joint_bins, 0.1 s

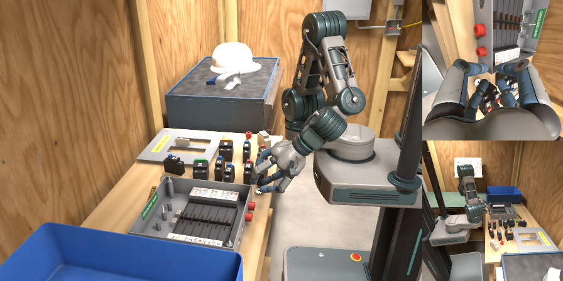R joints 10 -122 12 137 50 41 132, 353 211 107, 66 -7 -75, 45 -76 47, 33, tips 0 -26 157, 26 0 157, 0 26 157, -26 0 157. Torso joints 566. Base. Camera 330 1069 704, 17 -87 -47, -99 -16 -6

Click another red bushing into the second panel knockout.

146 142 106 132 103 130 108 55 128 128 128 128 128 128 128 128 128 128 128 128 128 128 128 128
